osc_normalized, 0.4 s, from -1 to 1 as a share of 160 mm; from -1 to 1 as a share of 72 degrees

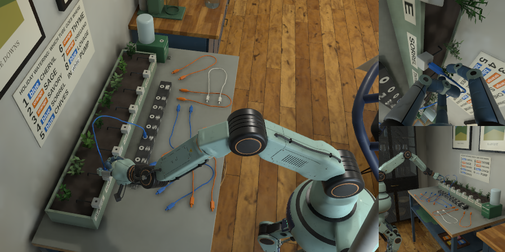R 756 26 973, 82 -28 -49, 42 -27 87, 27, tips 0 26 109, 17 10 147, -17 10 147. Base. Camera 342 663 2072, 11 -63 -77, -98 -17 1

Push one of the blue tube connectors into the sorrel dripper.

[0.000, 0.000, 0.000, 0.000, 0.000, 0.000, 1.00, 0.000, 0.007, -0.019, -0.111, -0.065, -0.066, 0.107, -0.067, -0.063, 0.000, 0.000, 0.000]
